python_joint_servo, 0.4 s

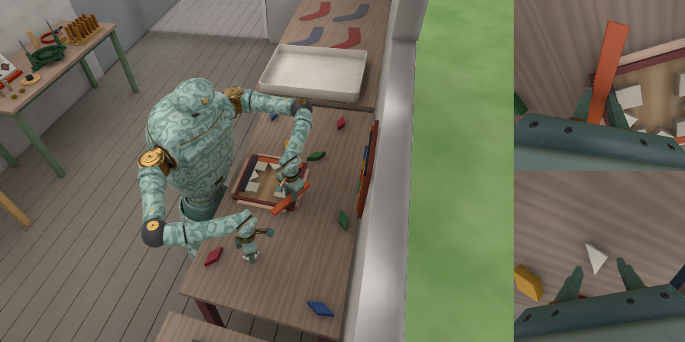R joints 104 45 -96 98 121 -102 31, 541 -232 58, -1 0 -100, 80 -60 0, 61. L joints 106 23 -96 95 123 -102 4, 522 72 72, 0 0 -100, -99 16 0, 28. Torso joints 219. Base. Camera 1051 -672 1242, -46 49 -74, 79 61 -9
right.servo_j([1.823, 0.788, -1.684, 1.709, 2.120, -1.772, 0.545])
right.gripper.move(0.061)
left.servo_j([1.845, 0.399, -1.670, 1.654, 2.150, -1.783, 0.071])
left.gripper.move(0.028)
torso.move(0.219)
base.move(0.000, 0.000, 0.000)

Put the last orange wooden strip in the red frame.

left.servo_j([1.808, 0.382, -1.623, 1.884, 2.150, -1.850, -0.219])
left.gripper.move(0.019)
